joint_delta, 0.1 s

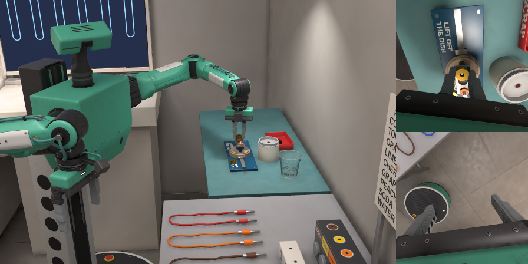R joints 12 109 2 105 112 -98 15, 424 -549 256, 0 0 -100, 0 -100 0, 110. L joints 103 71 -102 112 94 -88 140, 515 391 86, 1 0 -100, 99 16 1, 24. Torso joints 565. Base. Camera 1022 -1252 812, -36 85 -38, 92 38 -2

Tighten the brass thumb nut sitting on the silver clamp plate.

R499500500500500500500500 L486500516499498494219489 B500500500
